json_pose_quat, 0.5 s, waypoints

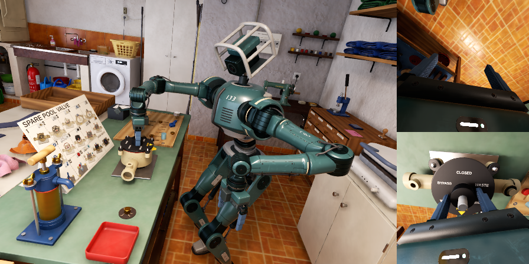R 508 -56 955, 0 0 -100, -14 -99 0, 61. L 281 403 853, 0 0 -100, 0 100 0, 110. Base. Camera 737 931 1437, -44 -81 -38, -90 43 12
{"right": {"position": [0.508, -0.056, 0.955], "rotation": [0.001, -0.997, 0.071, -0.002], "gripper": 0.061}, "left": {"position": [0.281, 0.403, 0.853], "rotation": [0.000, 0.000, -1.000, 0.000], "gripper": 0.110}, "base": [0.000, 0.000, 0.000]}

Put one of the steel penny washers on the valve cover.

{"right": {"position": [0.507, -0.058, 1.016], "rotation": [0.002, -0.997, 0.073, -0.002]}, "left": {"position": [0.280, 0.403, 0.854]}}
